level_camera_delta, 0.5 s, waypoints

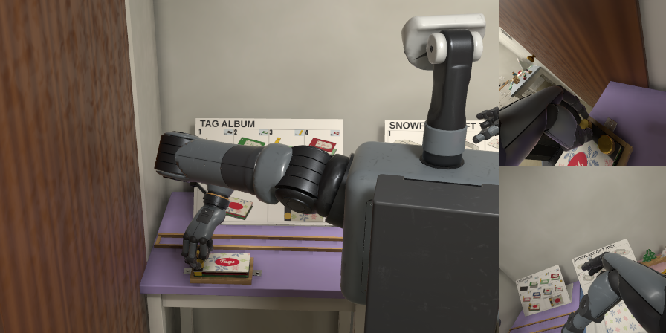R 497 574 1427, -80 50 33, 39 1 92, 96, tips 17 -13 122, 29 106 123, 6 107 125, -18 107 121. L -136 934 1484, -1 100 1, 49 0 87, 17, tips 18 -31 123, 25 -64 124, 6 -65 124, -13 -40 62. Base. Camera 1787, 0 42 91, 100 1 0

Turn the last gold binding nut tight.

R500500500 L502501499498627500485t499493498i500505499m500503499r500499496
